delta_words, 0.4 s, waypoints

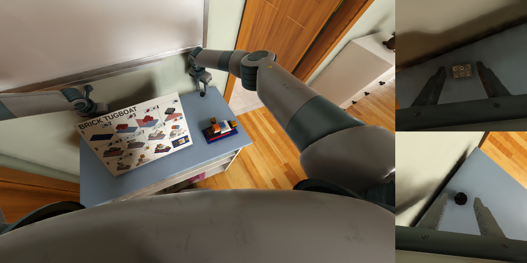R 32 670 681, 13 98 16, 79 0 -61, 56. L -499 671 460, -5 95 30, 99 0 17, 68. Base. Head -5 61. Camera 720, 0 87 49, 100 0 0

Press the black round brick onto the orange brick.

R left 1 down 30 L right 0 B500500500
